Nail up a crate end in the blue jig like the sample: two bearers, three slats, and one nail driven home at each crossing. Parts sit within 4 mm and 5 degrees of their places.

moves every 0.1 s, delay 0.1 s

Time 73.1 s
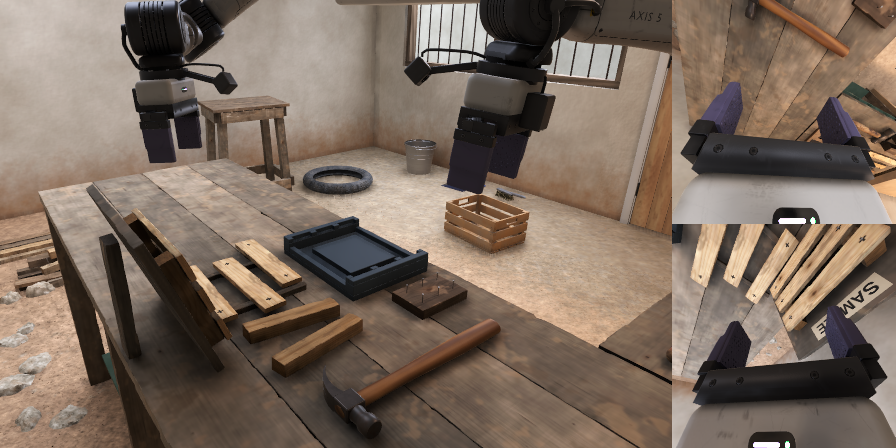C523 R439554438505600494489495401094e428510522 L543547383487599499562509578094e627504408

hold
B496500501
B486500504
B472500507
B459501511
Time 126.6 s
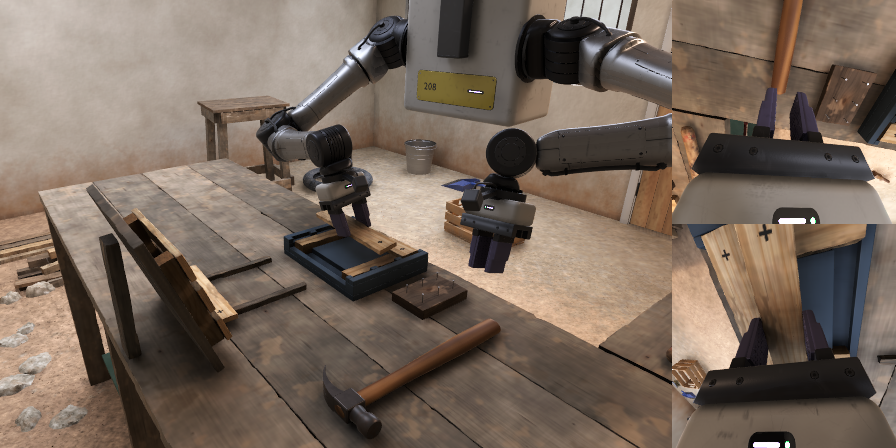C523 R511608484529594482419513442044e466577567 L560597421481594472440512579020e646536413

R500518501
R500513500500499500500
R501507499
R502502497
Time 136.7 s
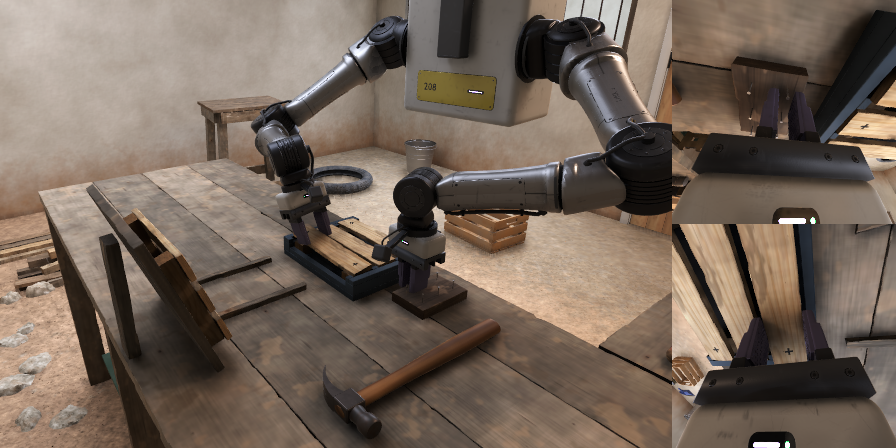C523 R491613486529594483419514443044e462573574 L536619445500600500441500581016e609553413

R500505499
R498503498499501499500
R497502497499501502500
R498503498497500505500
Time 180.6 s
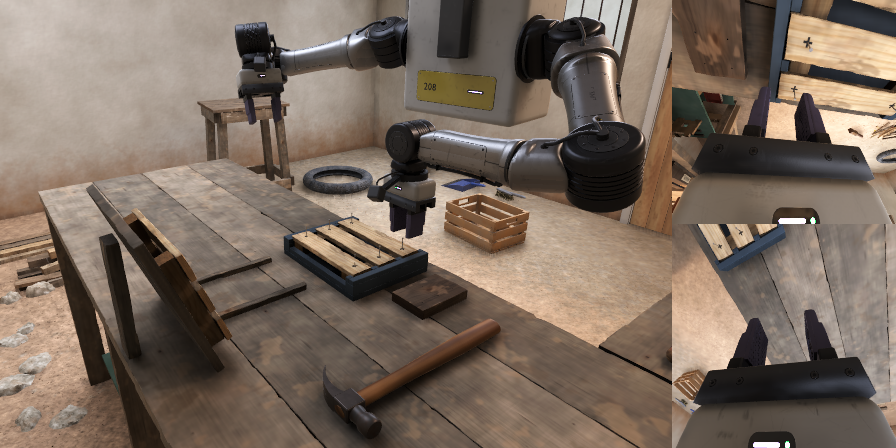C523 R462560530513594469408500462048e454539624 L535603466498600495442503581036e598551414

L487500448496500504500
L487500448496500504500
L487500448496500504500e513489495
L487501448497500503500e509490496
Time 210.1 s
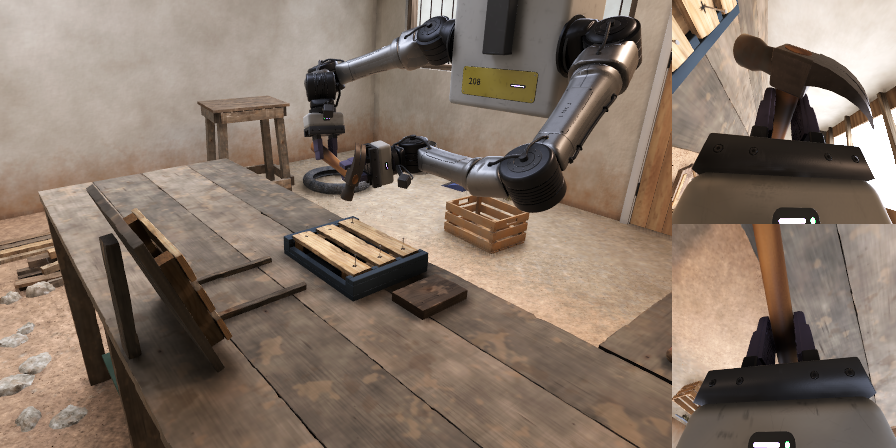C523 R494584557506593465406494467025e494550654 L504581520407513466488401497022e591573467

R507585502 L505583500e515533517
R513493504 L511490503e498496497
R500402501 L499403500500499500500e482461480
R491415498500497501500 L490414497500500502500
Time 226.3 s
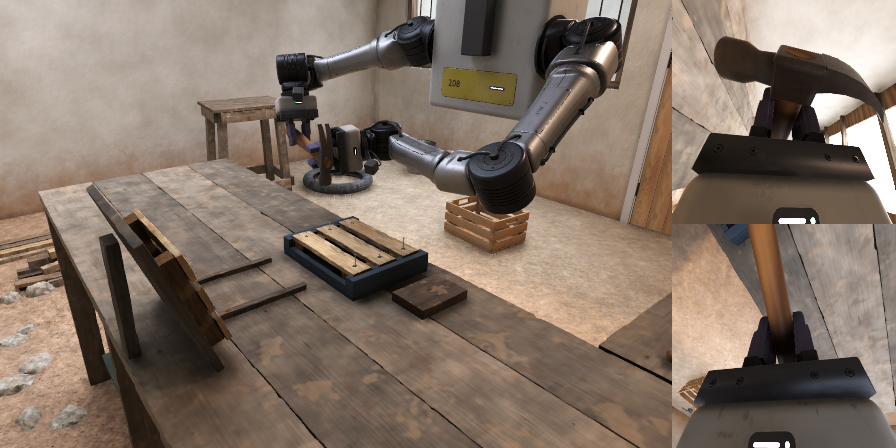C523 R480578548509594468405498468024e479547644 L487575510406511468490401496024e575570457

hold
hold
hold
hold
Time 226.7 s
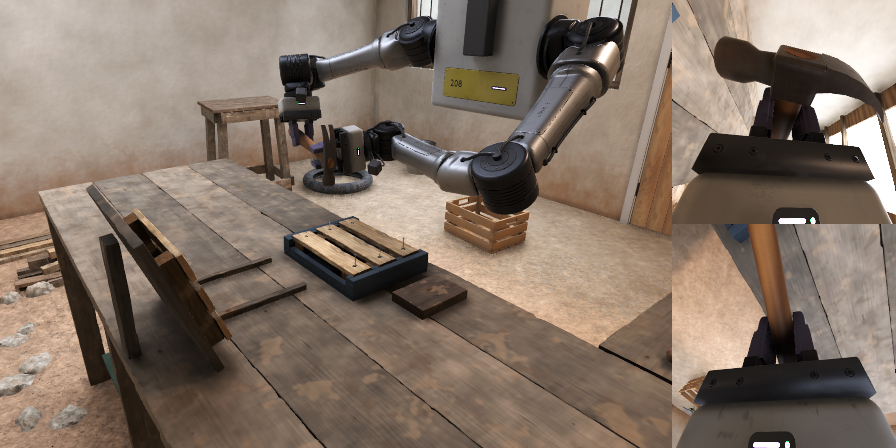C523 R481578549509594468405498468024e480547645 L488575511406511468490401496024e576570457

hold
hold
hold
R499500500500500500500 L499500500500500500500
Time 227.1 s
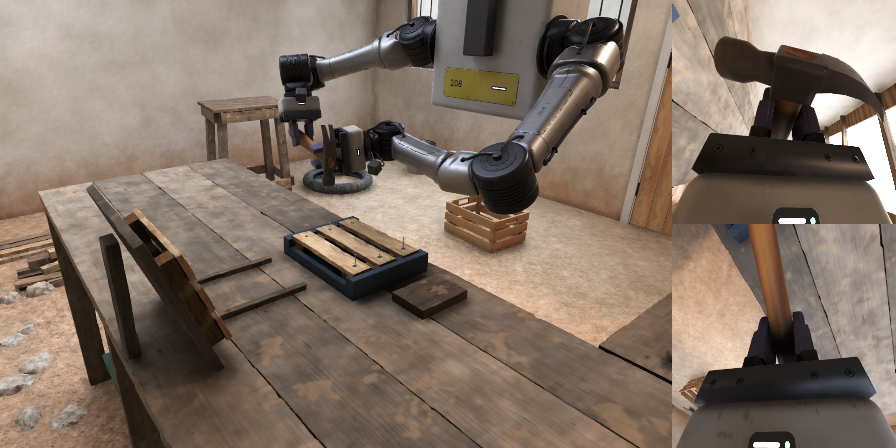C523 R481578549509594468405498468024e480547645 L488575511406511468490401496024e576570457

R500500500 L500500500e493487496
Le486473492
Le483466492
Le482465495
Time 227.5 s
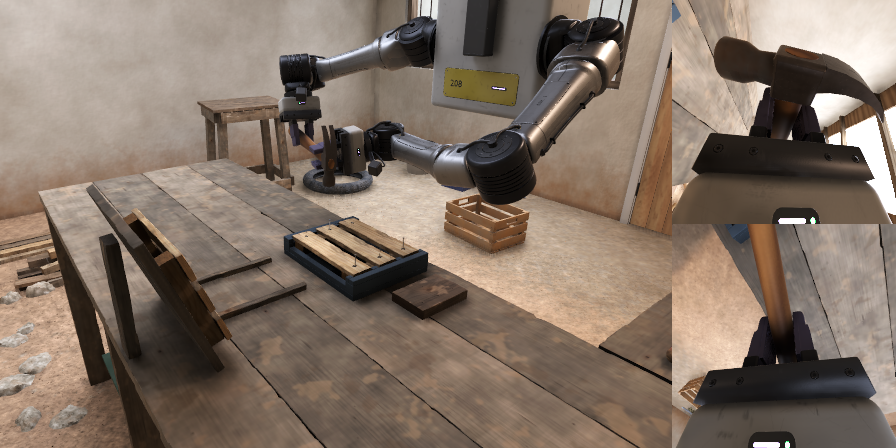C523 R481578549509594468405498468024e480547645 L489576511406511468490401495024e573565456

Le482465498
Le483465500
Le484466502
hold
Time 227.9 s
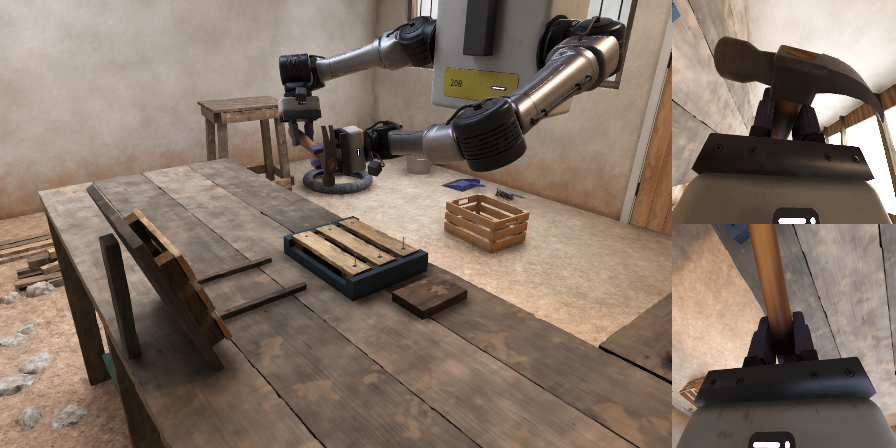C523 R481578549509594467405498468024e480547645 L489576511406511468490401495024e564547455

hold
hold
hold
hold
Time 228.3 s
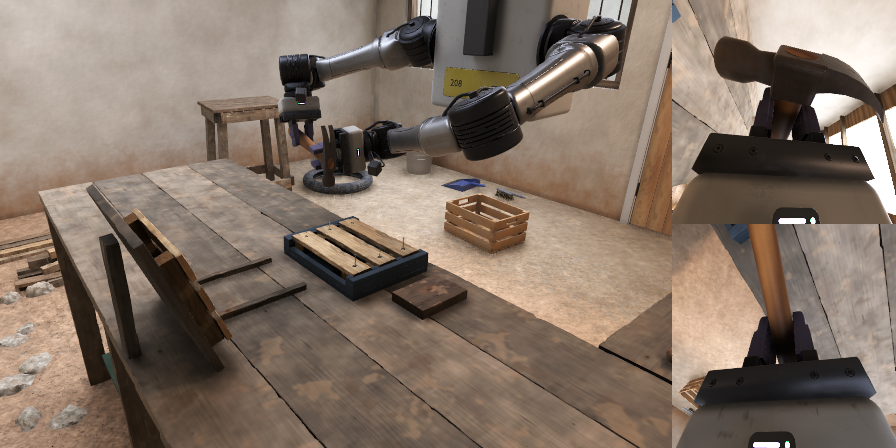C523 R481578549509594467405498468024e480547645 L488576511406511468490401496024e564546455

L499499500499500500510
L500499500499500500505
L500499500
hold
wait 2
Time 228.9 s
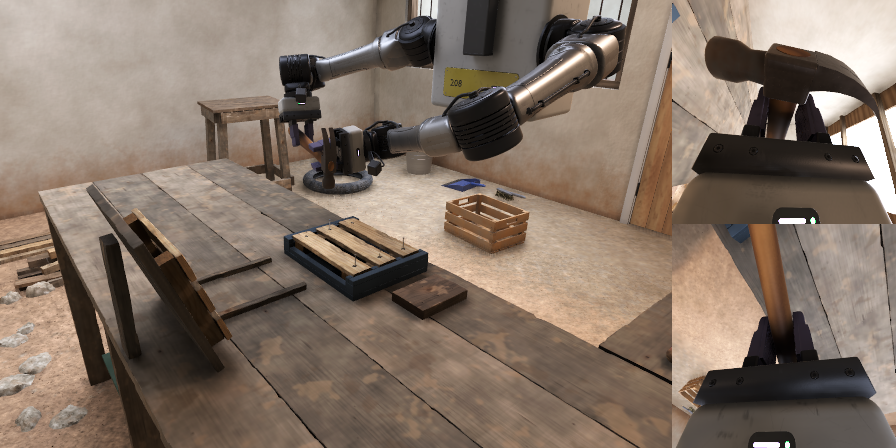C523 R481578549509594468405498468024e480547645 L488576511406511468490401496030e564546455

hold
L506498500e500496498
L511497500
L509498499
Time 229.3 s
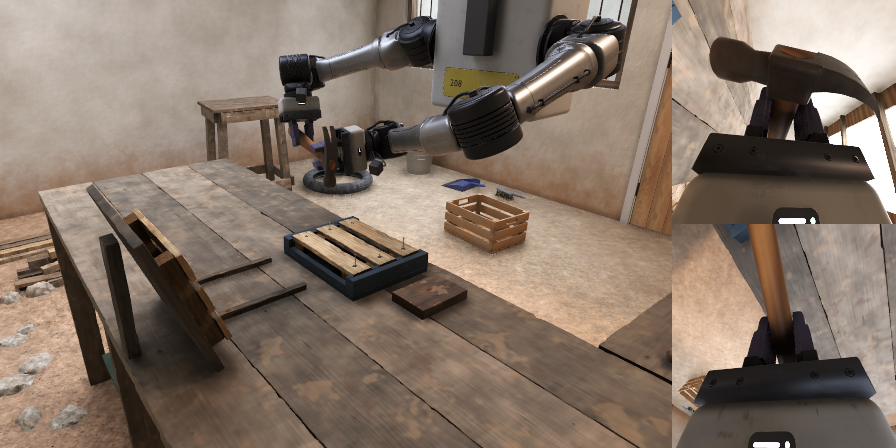C523 R482578549510594468406499467024e480547645 L491575511406511468490401496030e564545454

hold
L498500499
L497499498500500500470
L498499498
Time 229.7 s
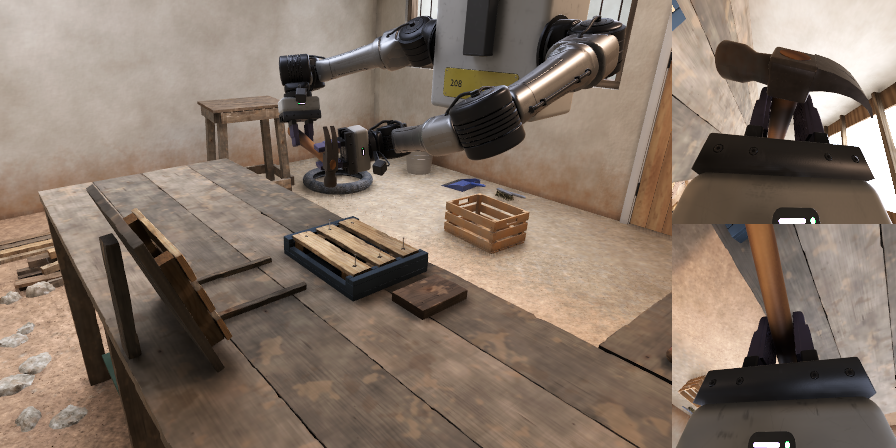C523 R481578549509594468405498468024e480547644 L491575511406511468490401496030e564545454

hold
hold
hold
hold
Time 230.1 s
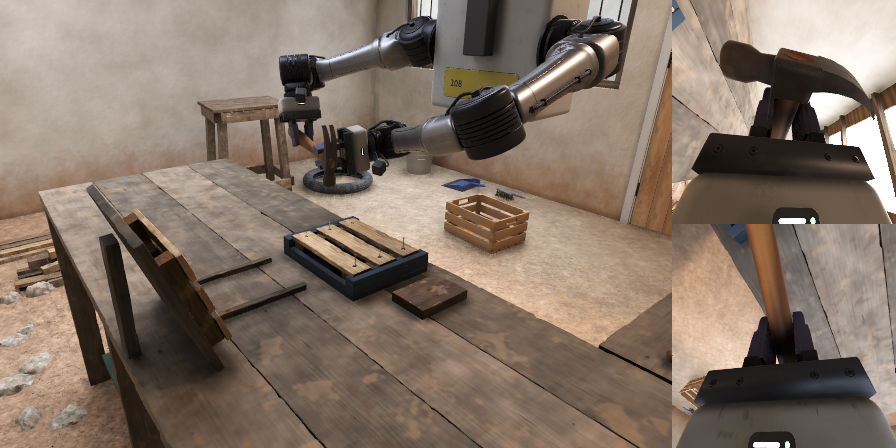C523 R481578549509594468405498468024e480547645 L491575511406511468490401496024e564545454

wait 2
R500494499500501500500 L498493499499501500500
R500490499499502500500 L497488497498502500500
R499492498 L498490497
R499507499 L499506499
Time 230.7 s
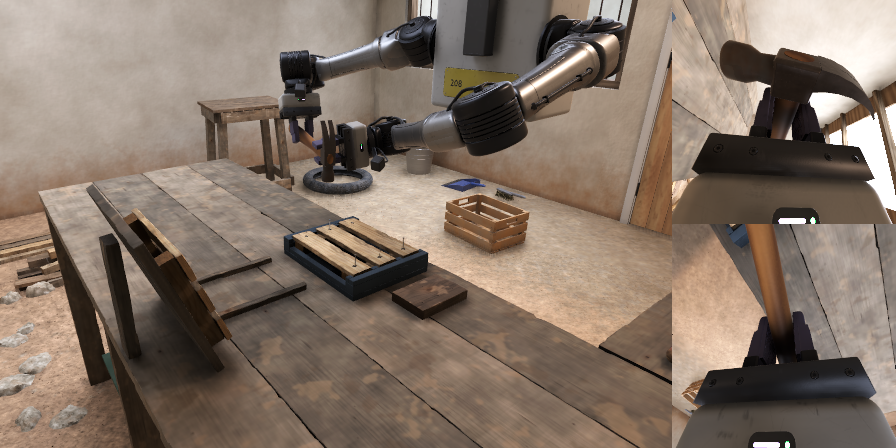C523 R481575548508594466405498470024e479546644 L490572510405511470489401497024e565543452

R499561500 L499561499e502534513
R499614501 L500613499e506563527
R503556502 L504555501e503531514
R503441502 L503442502e495466487
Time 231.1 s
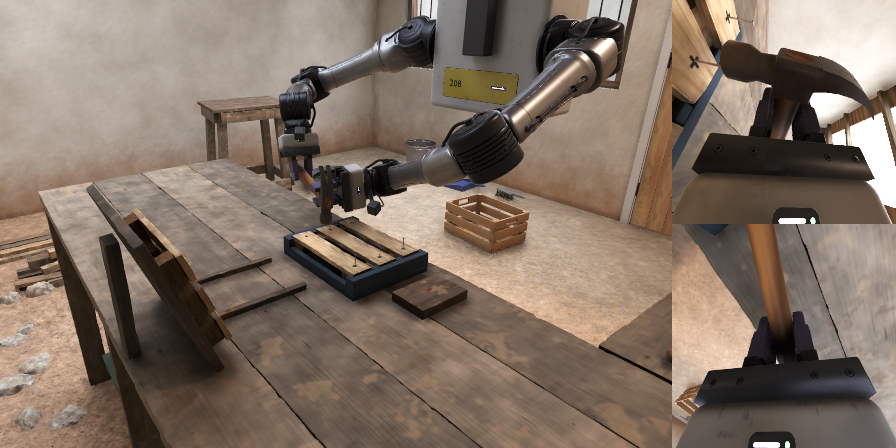C523 R482603549509594467405499470023e484556645 L490598510405509470490401501025e566556458

R498396499 L500403499e495445478
R496438498 L497437498
R500484500 L500483500
hold
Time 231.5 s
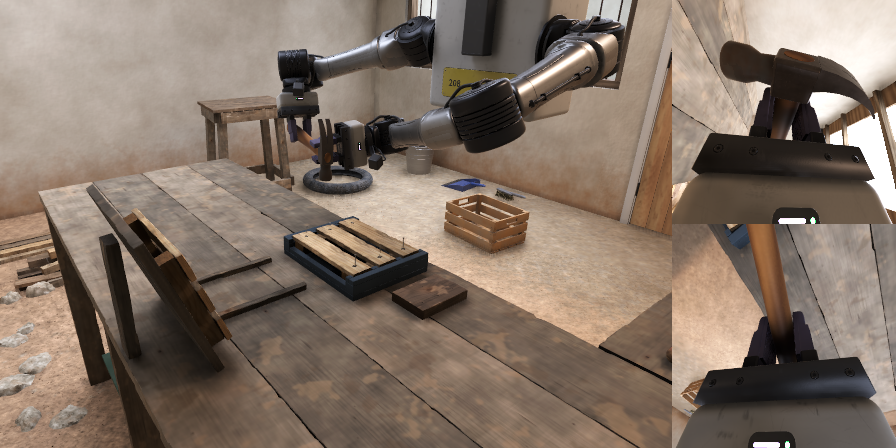C523 R480575548509594467405498470024e479547644 L489572509405511469489401497024e564542453

hold
hold
L499497500
L500498500
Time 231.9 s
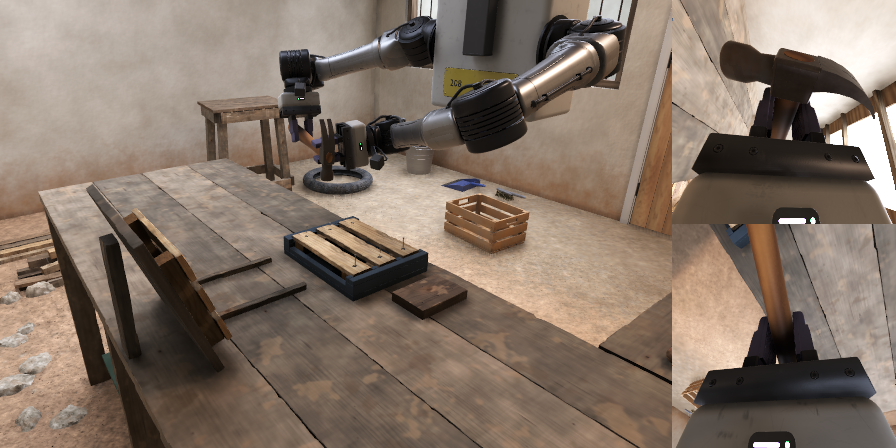C523 R481575548508594467405498470024e479547644 L490572510405511469489401497024e564542452

L499498500
hold
hold
hold
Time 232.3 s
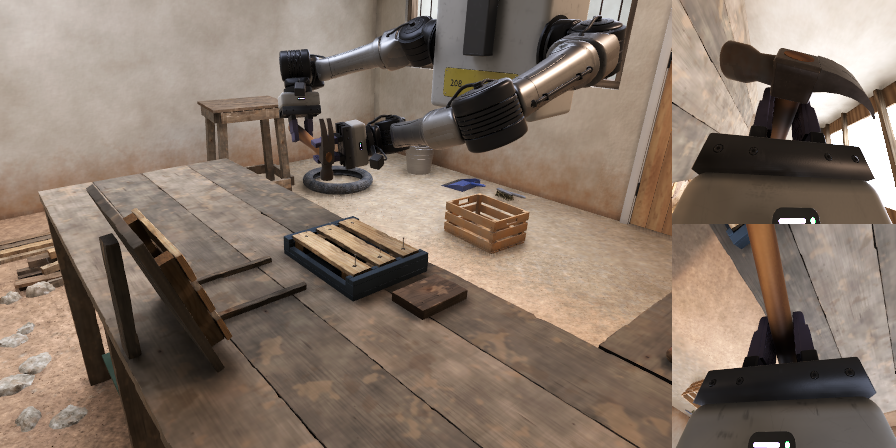C523 R481575548508594466405498470024e479546644 L490572510405511470489401498024e564542452

R500562500 L500561500501499500500e503536512
R500621500501499499500 L500620499e508570527
R505562503 L506562503e505537514
R504443502 L505441502e496468487
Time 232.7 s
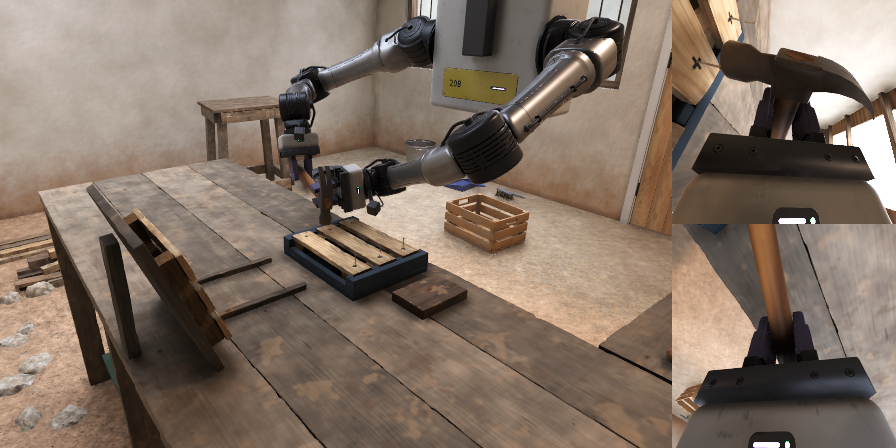C523 R482603549510594467405500470024e484556645 L490598510405511470489401500025e566557458

R497425498 L500430498e497463483
R495523497 L495522496e503514505
R501588502 L501588500e508550520
R509514505 L509513504e501508503
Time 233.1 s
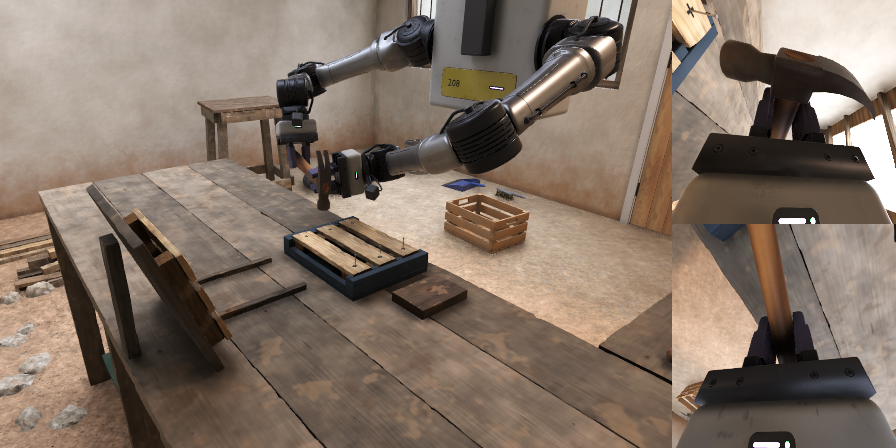C523 R480599547509594467405499469024e482552645 L488595509405512470489401496024e565552456

R502414501 L505419501e494453481
R495458497 L496458496e498479490
R495567498 L495567496e506539516
R506572504 L506572502501500499500
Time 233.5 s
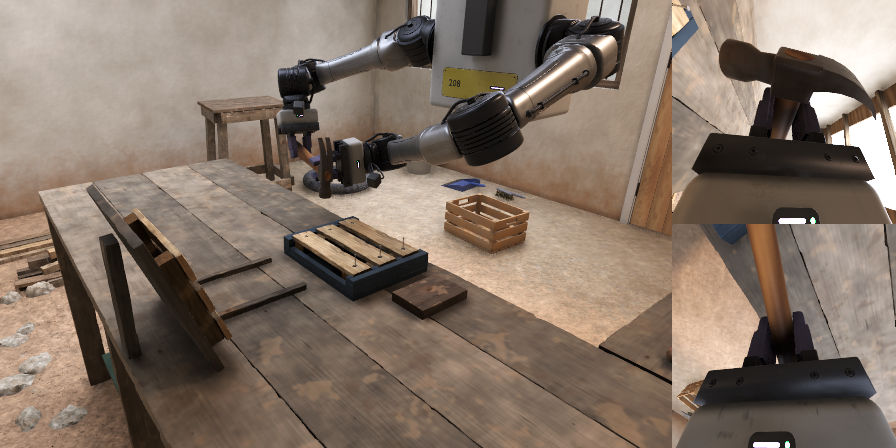C523 R479591547509594467405498469024e481550645 L488587509406511469489401497024e565548455

R508466505 L510466504e498480491
R497416499 L502422499e496457481
R492500497 L493499496e501502500
R499589500 L499587498e508550521
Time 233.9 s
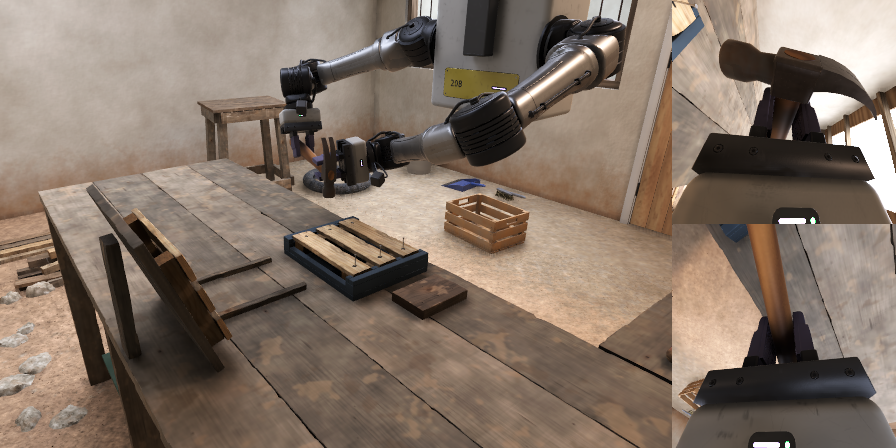C523 R480584548509594467405498469024e481550645 L489581509406511469489401497024e565548454

R509536505 L510535504e503520508
R505425503 L506424503e494457483
R494440498 L496442497e497471487
R493548497 L493546495e504528512
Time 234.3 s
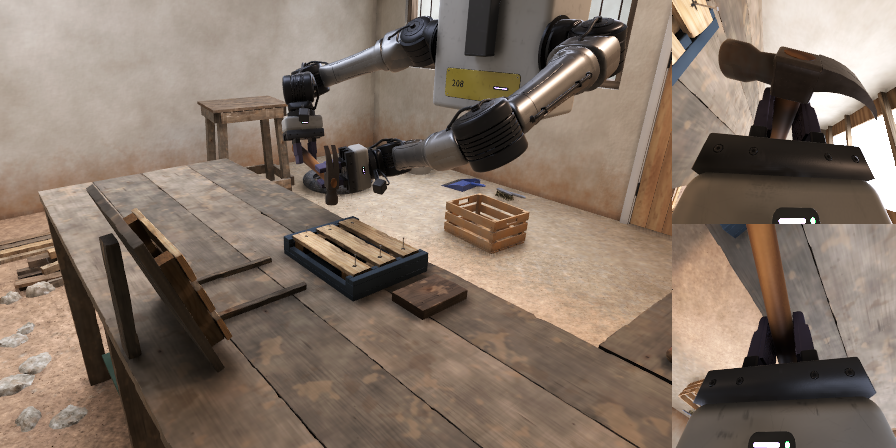C523 R480585548509594467405498469024e481550645 L489581510406512469488401497024e565548454

R504584503 L504582501e507547519
R510491505 L510490504500499499500e499494498
R498412501 L501419500502499498500e494453481
R491476497500500499500 L493476496e499489495
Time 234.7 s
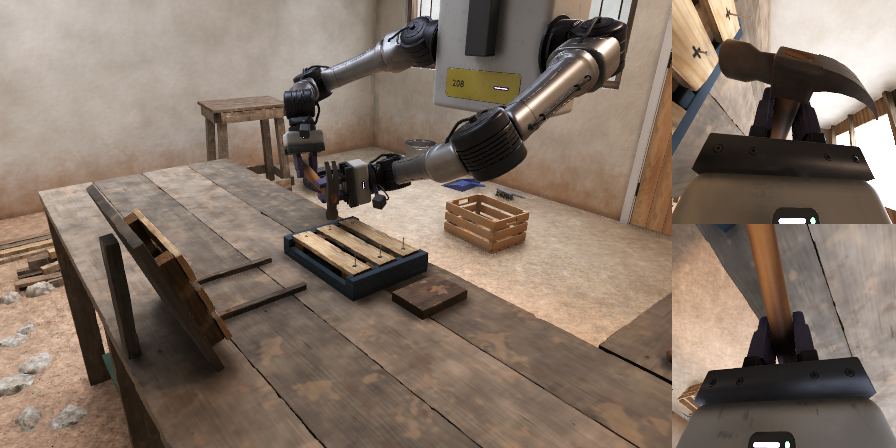C523 R482586549509594467405498469024e481550645 L491583511406512469488401497024e565548455

R497584498 L497582497e507548520
R509556504 L509556503e505531512
R507443505 L508442504e496468487
R496425499 L498427498503499500500e497463483
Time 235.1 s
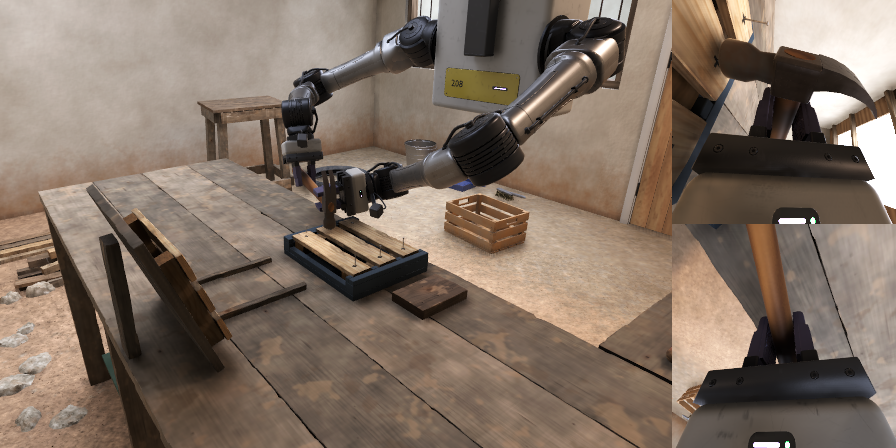C523 R483593549511594467405500469024e482552645 L492590511406513469487401496024e566552456

R492520497 L492517495e502512504
R501592501 L501591499e507551522
R509523505502500498500 L510522504e502512505
R502417502 L504419501e494453481
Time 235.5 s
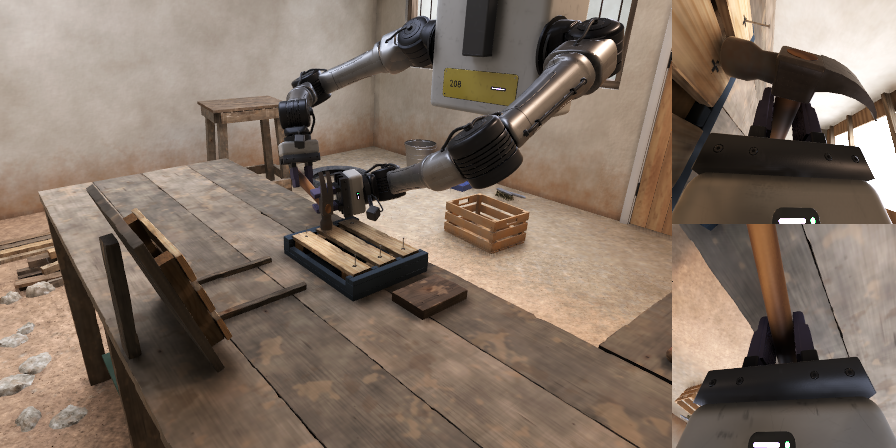C523 R482607549511594467405501470024e484557645 L489601510405512470488401499026e566559458

R494447497 L496447496e498473487
R494555498 L495553496e505532513
R505584504 L505583501e507547519
R509488505500501500500 L510487504e499493497
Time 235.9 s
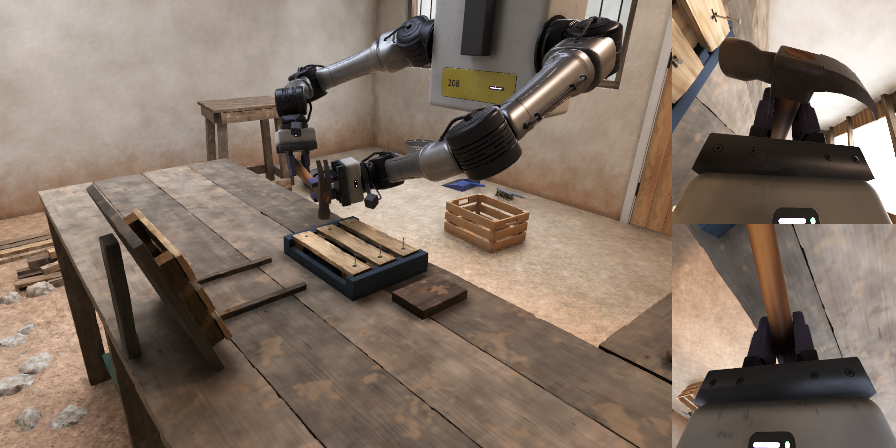C523 R482606548511594467405501469024e484558644 L489601510405512470488401497025e566559459

R499402500500500502500 L502407499501499501500e494448479
R494416498 L495415497
R498470500 L498468498500500501500
hold
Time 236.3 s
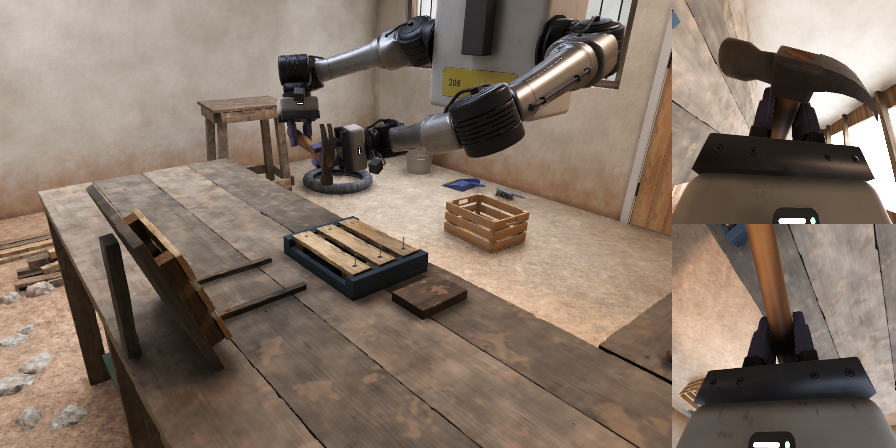C523 R480577548508594467405498469024e480548644 L489574510406512469488401497024e565544453

hold
R496562499501500497500 L496561497502499499500e504536512
R494620498503500495500 L495621496503499497500e509568527
R503563502503500495500 L504564500502499497500e506535513
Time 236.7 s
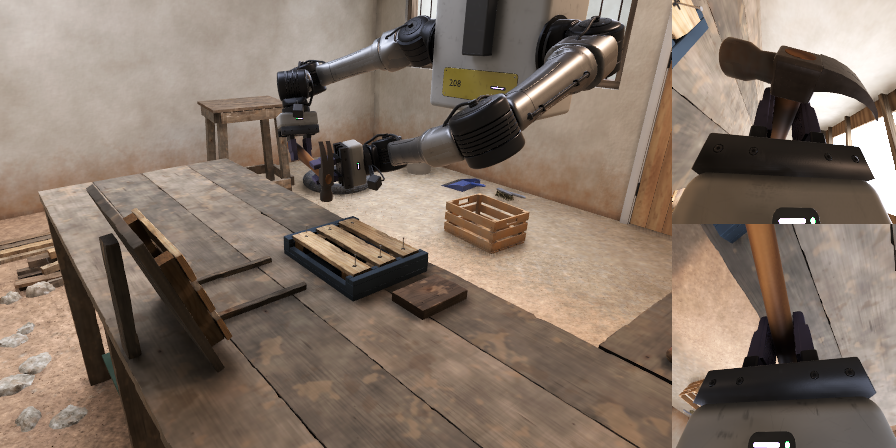C523 R480603547512594469405502469024e483557643 L488600509406516469485401494024e567558458

R504443502 L505442501e496467486
R497426500 L499429498e497463482
R494522498 L494520496e502513505
R501592502 L501591499e508551521
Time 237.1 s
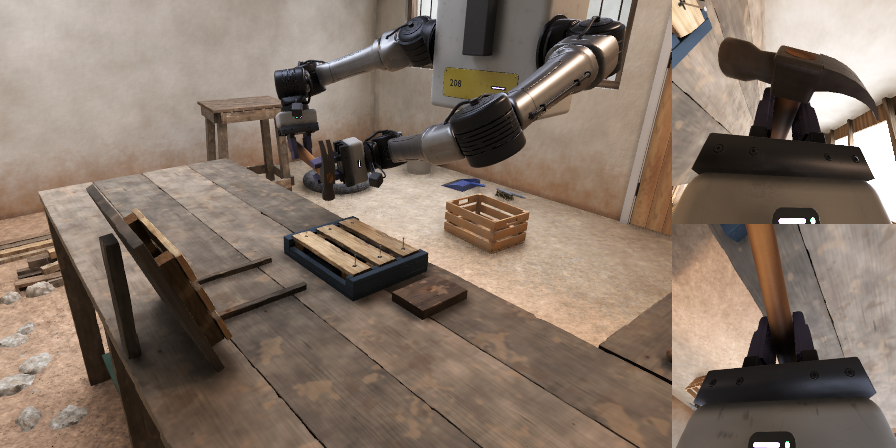C523 R479593547513594469405503469024e481554643 L487590509406517469484401494024e566553456

R508522505 L509521503e502512505
R502416501 L505421500e494453481
R496447498 L497447496502499501500e498473487
R495556498 L495554496e506534513
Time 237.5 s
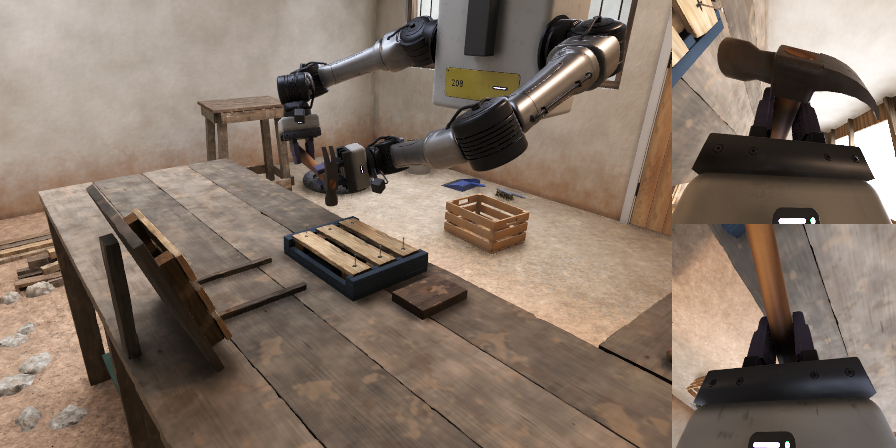C523 R480586547513594469405503469024e481551643 L488583509406517469484401495024e565549454

R505584504 L505583501e508547518
R508488505 L509487503e499492496
R499411500501500500500 L502417499e495453480
R494475498 L495474496e500489494
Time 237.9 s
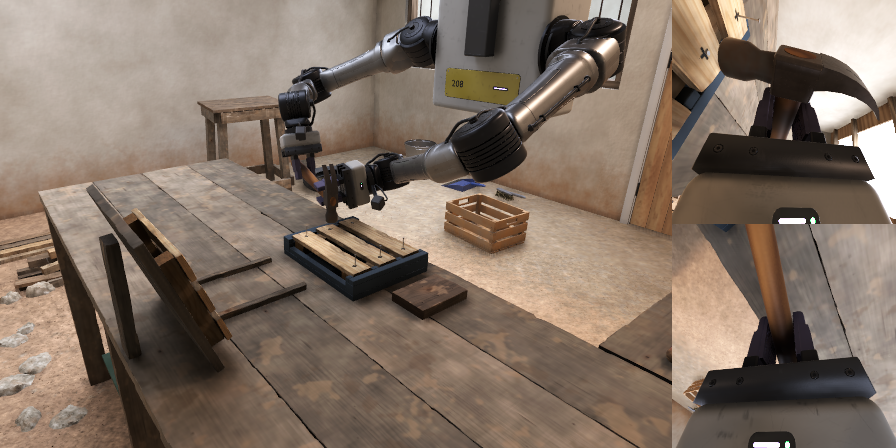C523 R482587548513594469405503469024e481551643 L490584510406517469483402495024e565549454

R497581500 L497580497e507547520
R508564505 L508564503e506536514
R507451504 L508450503e496471488
R497419498 L500423498e496459481
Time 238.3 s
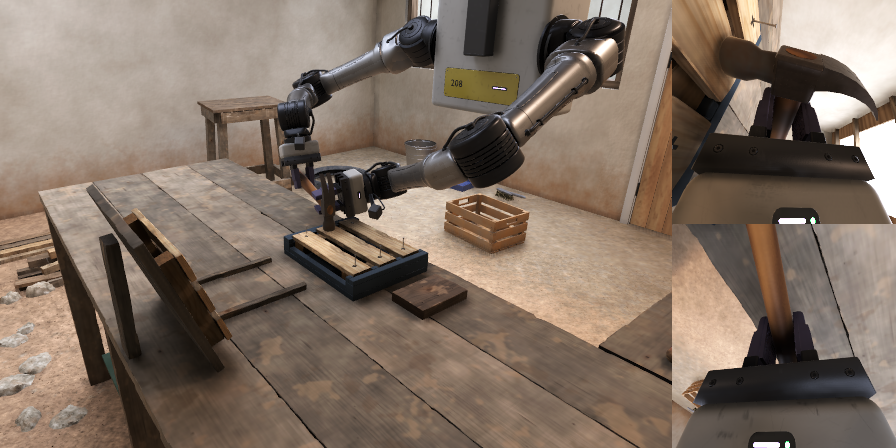C523 R483595549514594470405504469024e482554643 L491593511407518469483402494024e566553456

R493510497 L493507496e502507502
R500593502 L500590499e508552522
R509535505 L509533504e503518507
R504424502 L504423501e494457483
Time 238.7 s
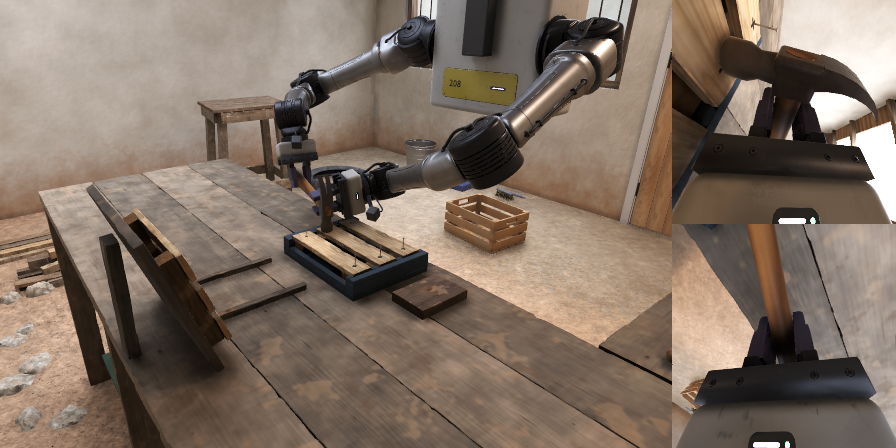C523 R482604549514594469405504469024e483557643 L491601510407518469483402496024e566558458

R494438498 L495439497e497470486
R493544498 L493542496e504526510
R504591504 L504589501e508551521
R510505505 L510502504e500501501
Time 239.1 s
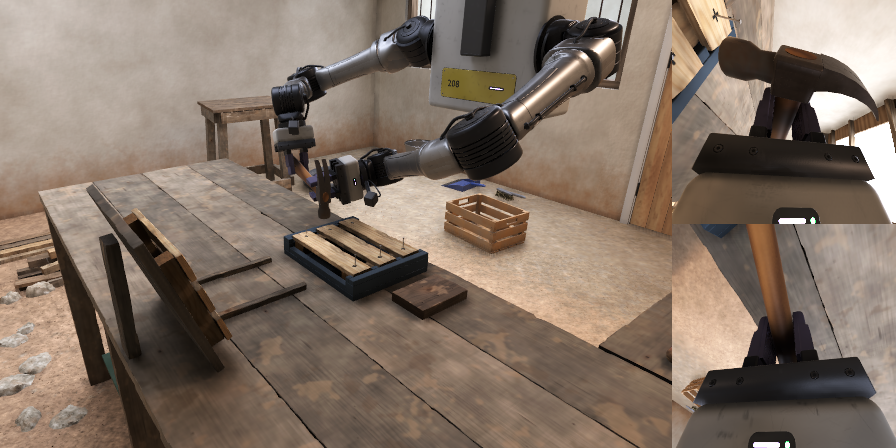C523 R479602547514594470405504469024e482555643 L488600509406518470483402493024e566555456

R500411500 L502416500e493450480
R492458498 L492457496e498479490
R495567499 L495565497e506539516
R508580504501501499500 L508579502501500501500e507545518
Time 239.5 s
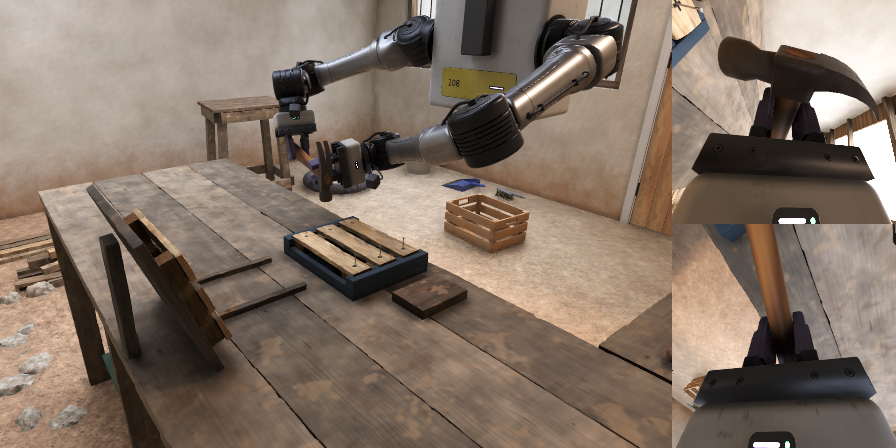C523 R479599547513594469405503469024e482556643 L487596509407517469484402494024e566556457

R509476505500500501500 L510474504500500503500e499488494
R497399500500500503500 L500404500502499502500e495451479
R493422499500501502500 L494420498e495458485
R499475500 L499472499
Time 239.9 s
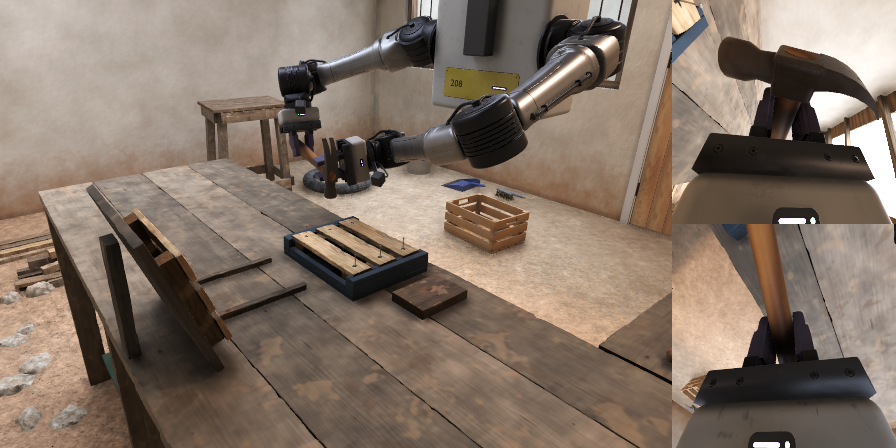C523 R480578548510594469405500468024e480548643 L489575510406514469487401495024e565545453

hold
hold
R495559499500501498500 L494557498500500500500e504534512
R494618499501502497500 L493616497501500499500e509565526
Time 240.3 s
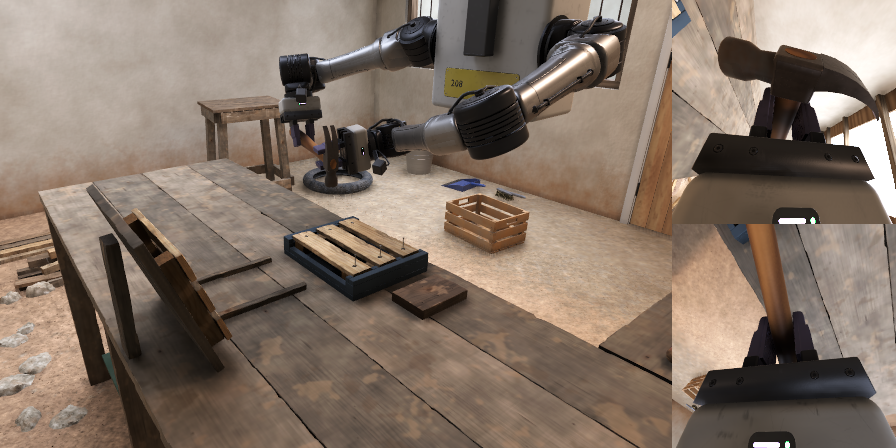C523 R481580548510594468405499468024e479548643 L490577510406514469487401495024e565545453

R503573503 L503571501501500499500e505539517
R505456503 L505453502e496473489
R497416500 L500419499e495457481
R494501498 L494498498e501501499
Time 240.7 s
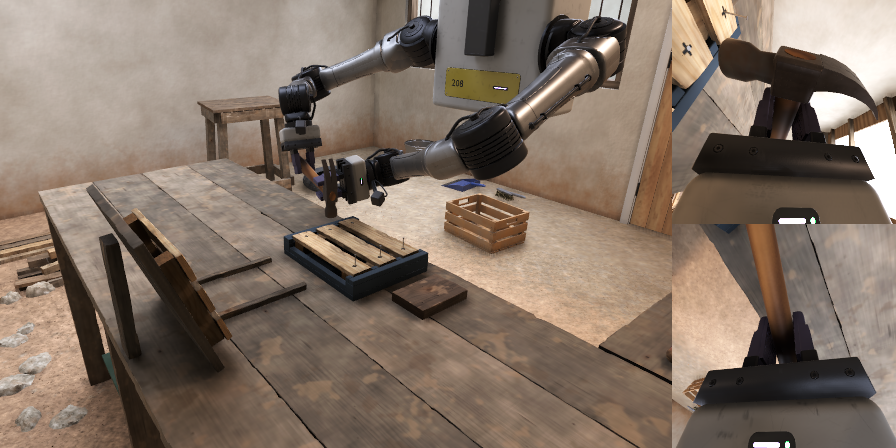C523 R481586548512594469405502469024e481551644 L489583510406516469485401494024e565549454

R499593501 L499590499e508552522
R509545504501501499500 L509543503500500501500e504525510
R506432503500500502500 L506429503498500503500e495464485
R497400499 L498400499e495450479
